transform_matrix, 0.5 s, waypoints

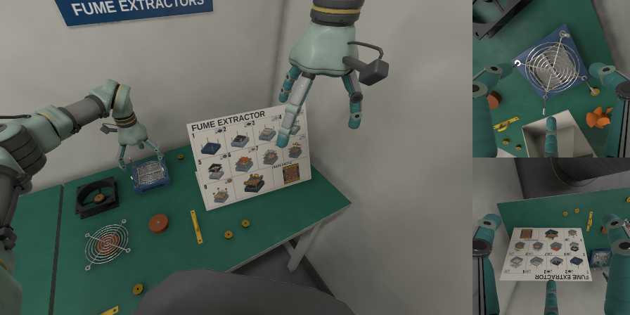R 449 -56 432, 0 0 -100, 0 100 0, 142, tips 0 -82 147, 71 41 147, -71 41 147. L 589 431 119, 0 -1 -100, 85 52 0, 116, tips 0 66 147, 57 -33 147, -57 -33 147. Base. Head 9 44. Camera 108 15 649, 71 12 -70, 16 -99 0
right matrix: -1.000 0.003 -0.003 0.449 0.003 1.000 0.000 -0.056 0.003 0.000 -1.000 0.432; gripper: 0.142; thumb: 0.000 -0.082 0.147; index: 0.071 0.041 0.147; middle: -0.071 0.041 0.147
left matrix: -0.522 0.853 0.003 0.589 0.853 0.522 -0.009 0.431 -0.009 -0.002 -1.000 0.119; gripper: 0.116; thumb: 0.000 0.066 0.147; index: 0.057 -0.033 0.147; middle: -0.057 -0.033 0.147
base: 0.000 0.000 0.000
head: 0.164 0.769

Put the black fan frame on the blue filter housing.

right matrix: -1.000 0.003 -0.002 0.449 0.003 1.000 0.001 -0.056 0.002 0.001 -1.000 0.433
left matrix: -0.269 0.963 -0.001 0.543 0.963 0.269 -0.006 0.486 -0.005 -0.002 -1.000 0.125; gripper: 0.081; thumb: 0.000 0.054 0.147; index: 0.038 -0.022 0.147; middle: -0.037 -0.022 0.146
